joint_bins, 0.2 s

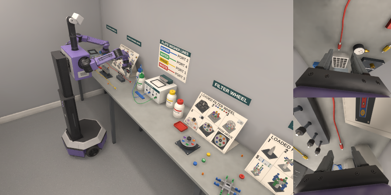R joints 110 15 52 79 75 98 -64, 558 -152 88, 0 -37 -93, 100 -1 0, 56. L joints 106 58 59 88 48 101 -91, 546 439 87, 0 38 -93, -100 1 0, 56. Torso joints 780. Base. Camera -483 -1840 1108, 51 65 -56, 81 -59 5

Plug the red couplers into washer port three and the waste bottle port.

125 133 126 131 125 122 131 93 121 127 128 121 130 120 128 93 128 128 128 128
